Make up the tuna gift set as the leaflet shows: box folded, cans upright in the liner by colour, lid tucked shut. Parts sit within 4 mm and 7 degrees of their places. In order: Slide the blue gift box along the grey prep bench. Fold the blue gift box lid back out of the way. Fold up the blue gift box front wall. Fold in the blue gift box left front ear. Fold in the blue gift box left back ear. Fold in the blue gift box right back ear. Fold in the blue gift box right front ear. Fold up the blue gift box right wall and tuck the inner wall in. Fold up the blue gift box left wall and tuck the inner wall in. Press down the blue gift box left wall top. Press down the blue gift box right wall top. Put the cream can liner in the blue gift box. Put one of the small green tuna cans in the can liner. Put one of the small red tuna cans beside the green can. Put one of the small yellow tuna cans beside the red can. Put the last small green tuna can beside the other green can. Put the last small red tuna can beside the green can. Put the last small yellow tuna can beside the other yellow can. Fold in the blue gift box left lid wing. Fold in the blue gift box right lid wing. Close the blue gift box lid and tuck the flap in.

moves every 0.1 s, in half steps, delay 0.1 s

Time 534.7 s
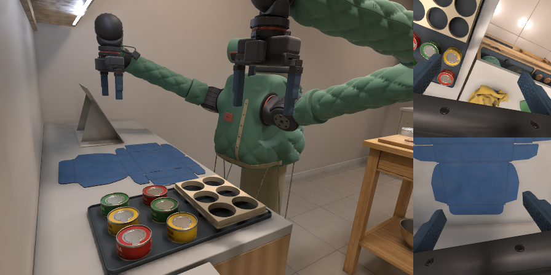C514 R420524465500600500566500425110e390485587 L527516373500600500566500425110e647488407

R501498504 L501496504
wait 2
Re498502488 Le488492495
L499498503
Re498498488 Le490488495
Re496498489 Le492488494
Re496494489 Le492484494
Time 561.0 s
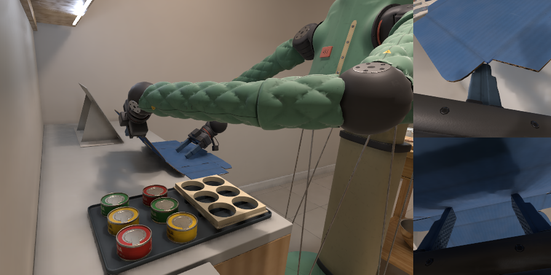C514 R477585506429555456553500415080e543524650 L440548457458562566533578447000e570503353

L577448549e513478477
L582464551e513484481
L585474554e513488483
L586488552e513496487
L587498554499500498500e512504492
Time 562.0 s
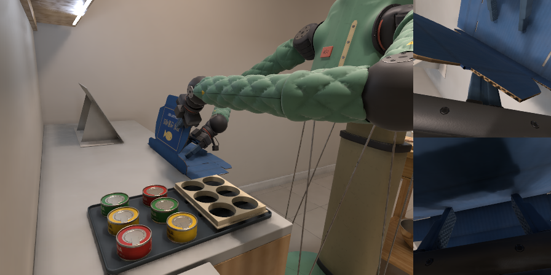C514 R477585506429555456553500415080e542524650 L477554482466569564542572444000e575503349

L500584519492504469500e457516548
L488574514488504470500e448506553
L484564516482504476500e443502558
L486558521474506485500e438494562
L488548521468506493500
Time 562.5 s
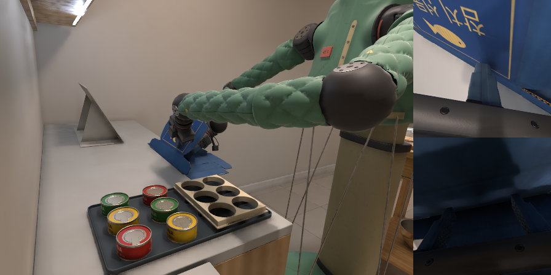C514 R477585506429555456553500415080e542524650 L474575487487584552554550432000e562504362

L493536517469504502500
L500528513476502504500
L502516506487502504500
hold
hold
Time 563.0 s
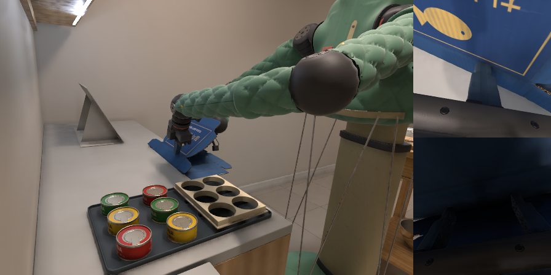C514 R477585506430555456553500415080e542524650 L474578489487591539552540424000e555500369

hold
hold
L504486494515496501500
L508464487530494503500
L513446477538494507500e561526442
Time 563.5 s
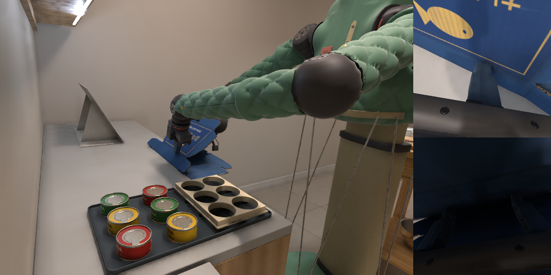C514 R476585507429555456553500415080e542524650 L474576488486587548553548430000e559503364

L512432473535494512500e560518445
L507418470530496520500e556506446
L501406472519498527500
L493402471511498534500
L484408470505498534500
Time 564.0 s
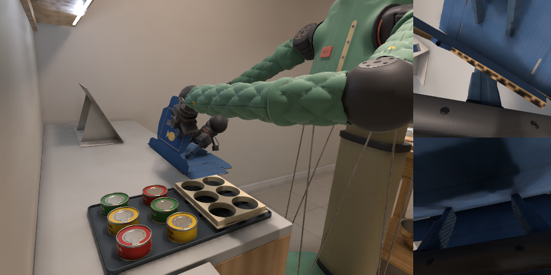C514 R477585506430556456553500415080e543524650 L475555481469570564543571444000e573502350

L460422461504498526500e514478479
R503516501 L436444452505498515500e499480492
R501492502504500494500 L423458445504498507500e492486501
R499466503508500491500 L431466443503500503500e492492502
R495452504511500484500 L476462432503500503500e517488482
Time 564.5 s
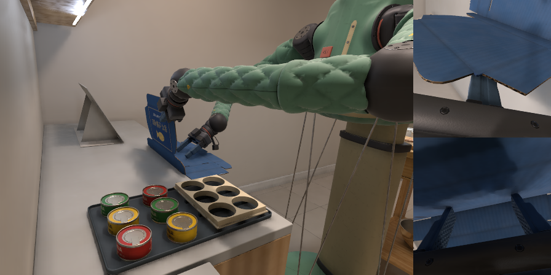C514 R476581507432560458553500415080e541521650 L457540466459562566533578447000e575497346

R496462506517500475500 L526456420e547484457
R497472505520500470500 L556452412e563482448
R496484506521500468500 L562458425498500501500e562484452
R490492509521500468500 L570486471492500501500e539484471
R489496510519500468500 L581518522484500503500e518490486
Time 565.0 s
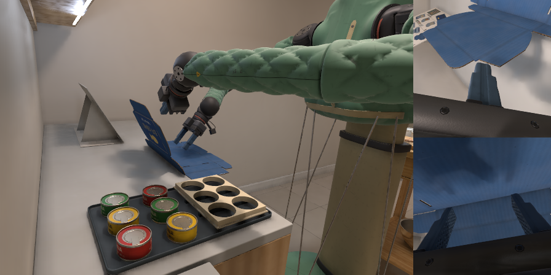C514 R474576509449580469553501415080e530510647 L470532450457563565532578446000e590491333

R487494511519500468500 L587530547480500504500e507498496
R489492512519500468500 L590530551480498504500e506506498
R493492511519502468500 L590528551480498504500e499516504
R494490508521500468500 L589532553480498504500e493526511
R494488506521500468500 L582534557481498506500e482536523
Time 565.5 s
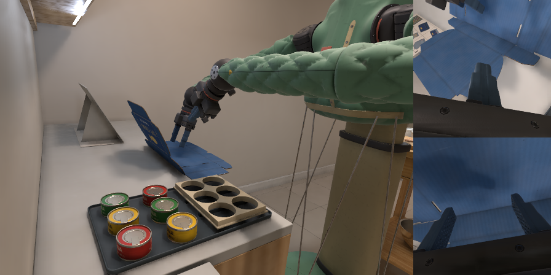C514 R471575511475596485553500415080e521504640 L493540463453572552530568433000e592493332

R492488507520500470500 L571538563482500508500e475546531
R490490509520500470500 L563546570482498508500e467556540
R491490511518500471500 L553546573484498509500e460560551
R496490506513500481500 L544550578485498511500e455564561
L536552579485498511500
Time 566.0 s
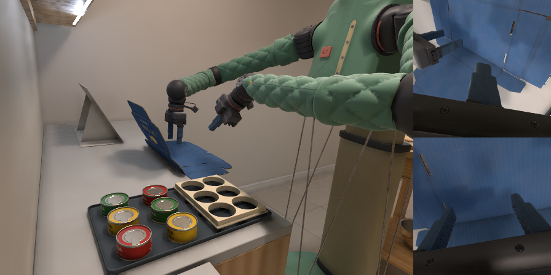C514 R468573514500600500553500415080e514502631 L508553482446575539526559423000e584508344

L533550582485498511500
L530552581485498513500e458570579
L529554583485496513500e458568585
L529556583485496513500e460564589
L528552579485498513500e466560589
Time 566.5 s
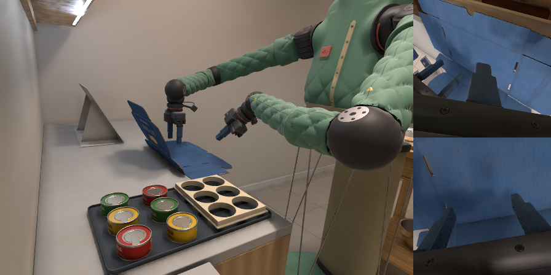C514 R468573514500600501553501415080e513502630 L516567505437573528522551416000e573527366

L528552579487498513500e471558592
L530552579487498511500e473556593
L529548575487498511500e477550592
L517528545492498507500e487528557
L507506515
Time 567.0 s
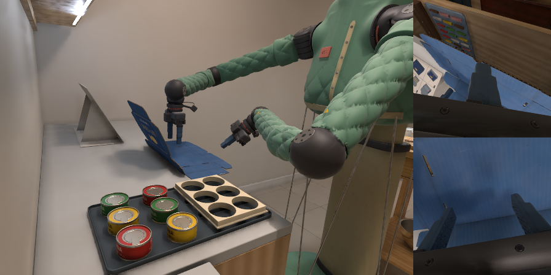C514 R468573514500600501553501415080e513502630 L522580524430569518519543412000e567540388

R503498497
hold
hold
hold
L504500499
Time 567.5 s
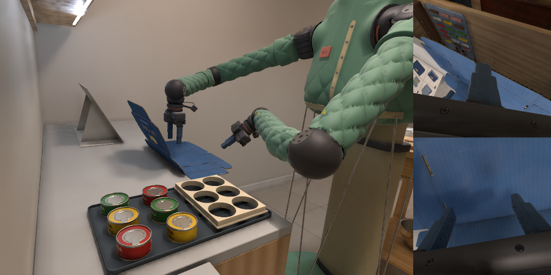C514 R468573514500600501553501415080e513502630 L522580524430569518519543412000e567540389

R503498501
hold
L501498497
hold
hold
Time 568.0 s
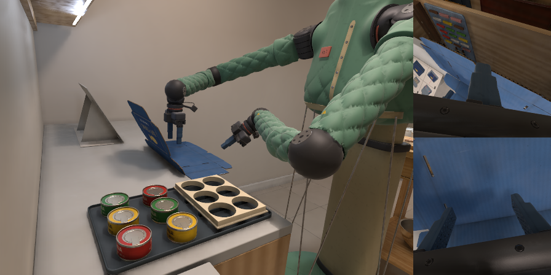C514 R468573514500600501553501415080e513502630 L522581523430569518519543412000e567540388

R504526499500502500500 L492524502
R504556501 L483552506e506512506
R505562503 L478566505501502502500e505512509
R504552501 L475560502e504508507
R504540499 L470544491500502500500e502502499
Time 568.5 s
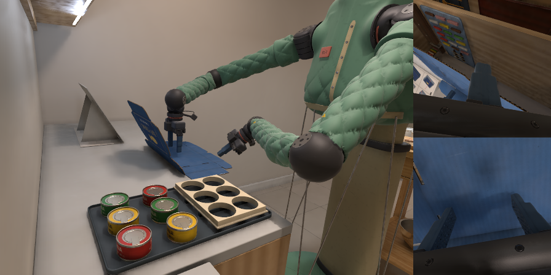C514 R469585514500600500552500415080e515507629 L517593525430569519518543411000e569543390

R504530499 L462526481e498492492
R504520501 L458508474e493484485
L458496474e491480484
L476474485501500497500e487478487
L492452496503500495500e485476492
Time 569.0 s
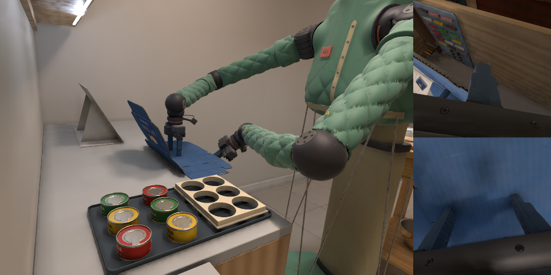C514 R469587514500600500553500415080e515508629 L507595519430569519518543411000e568539387

L501442502504500494500e483476493
L497442499504500494500e482474489
L489440493506500492500e482468485
L484444489507500489500e484466482
L475448483507500489500e485464480
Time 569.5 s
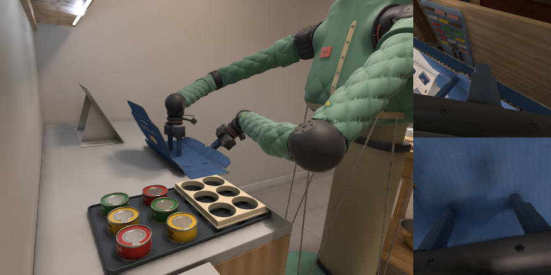C514 R469587514500600500552500415080e515508629 L505582519436573523522545414000e564533383

L468456479507500489500e489466478
L462468474507500489500e493468477
L457484470507500489500e495472478
L457498472509500489500e498478480
R504520501502500499500 L462508473509498489500
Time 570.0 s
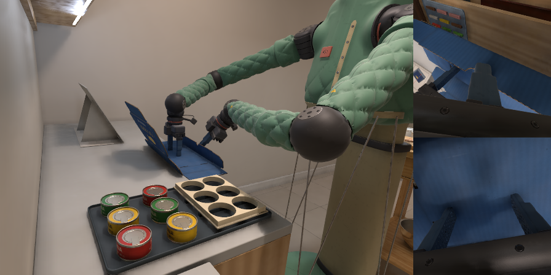C514 R468587514500600500552500415080e515508629 L496577513445579529527549417000e563525377

L472514480507498489500
L483518487504500492500
L491512490503500495500
hold
L498506494498498501500
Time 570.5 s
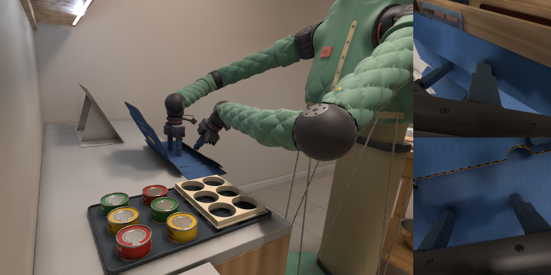C514 R468587514500600500552500414080e515508629 L492579511451581532530551419000e563525376

L501502497497498503500
L517488507493498511500
L538474519489500518500e490502516
L555482528487500519500
L564498528489500516500
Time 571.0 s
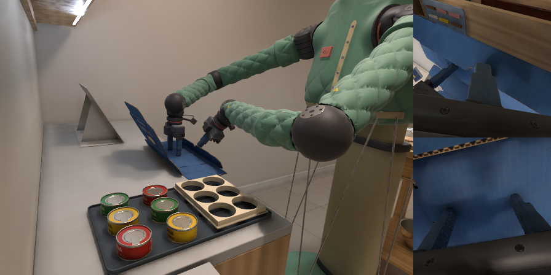C514 R468587514500600500552500414080e515508629 L498576514442577527525548416000e563526378

L575512505490498509500e518530505
R506518500 L577516471e532516475
R506514500 L571514439495496497500e540502449
R506508500 L558512420492496496500e543492440
L553512411492496494500e548486434
